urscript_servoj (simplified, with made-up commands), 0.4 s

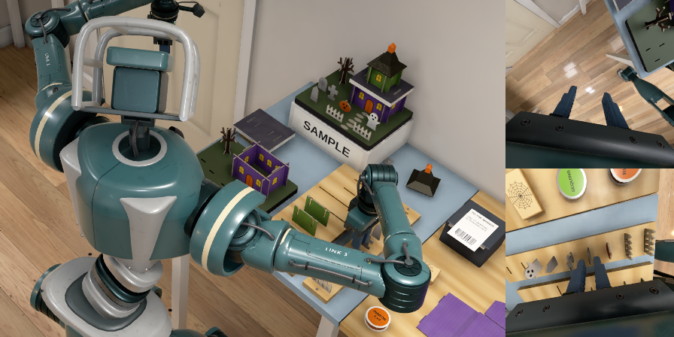R joints 113 78 -119 117 -89 82 -43, 374 -359 61, 0 0 -100, -99 15 0, 16. L joints 96 57 -77 94 95 -108 -16, 470 314 198, 0 -1 -100, -82 -57 1, 48. Torso joints 329. Base. Camera -681 -666 1320, 61 36 -71, 58 -81 9
right: servoj([1.9648, 1.3589, -2.0772, 2.0500, -1.5479, 1.4270, -0.7553])
right: rq_move(218)
left: servoj([1.6710, 0.9878, -1.3364, 1.6399, 1.6604, -1.8829, -0.2863])
left: rq_move(145)
set_torso([0.329])
set_base([0.000, 0.000, 0.0000])

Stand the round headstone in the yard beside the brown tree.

right: servoj([1.9520, 1.3552, -2.0814, 2.0474, -1.5588, 1.4127, -0.7524])
set_base([0.000, 0.000, -0.0001])
